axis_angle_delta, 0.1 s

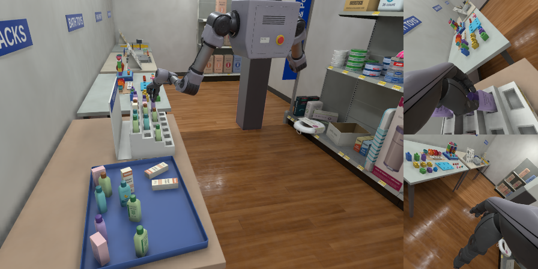R 432 -248 468, 0 0 -100, 100 0 0, 96, tips 15 -12 123, 26 105 124, 5 106 125, -16 106 122, -40 102 103. L 525 469 175, -1 21 -98, -99 -15 -2, 18, tips 15 -29 124, 22 -60 125, 5 -62 125, -12 -43 56, -28 -40 51. Base. Camera -1162 784 742, 83 -34 -44, -36 -93 3

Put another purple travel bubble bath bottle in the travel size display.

right position: 0.0 0.0 0.0
left position: -0.1 0.0 1.3; rotation: -0.05 -0.05 1.00 0.3; gripper: 2.4; thumb: 0.0 0.4 0.0; index: 0.1 -0.6 0.0; middle: 0.0 -0.5 0.0; ring: 0.0 0.0 0.2; little: 0.0 0.0 0.1
base: 0.0 0.0 0.0
